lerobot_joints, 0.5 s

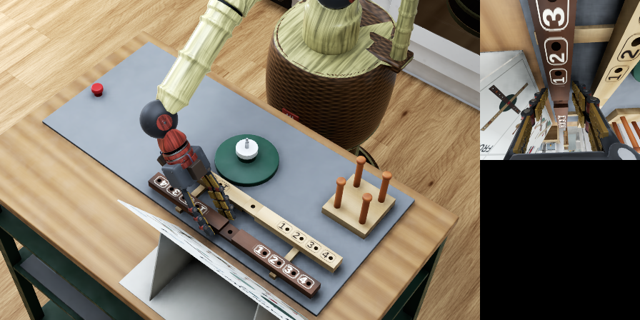R joints -2 27 40 56 39 63 -108, 731 180 911, 0 56 -83, -100 0 0, 50. Torso joints 146. Camera 1472 869 2346, -49 -41 -77, -64 77 0
{"j1.pos": -1.8, "j2.pos": 26.6, "j3.pos": 39.7, "j4.pos": 55.6, "j5.pos": 39.4, "j6.pos": 62.8, "j7.pos": -108.4, "grip.pos": 38, "t1.pos": 145.5}

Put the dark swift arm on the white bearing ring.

{"j1.pos": -1.8, "j2.pos": 26.7, "j3.pos": 39.7, "j4.pos": 55.5, "j5.pos": 39.4, "j6.pos": 62.9, "j7.pos": -108.4, "grip.pos": 20, "t1.pos": 145.5}
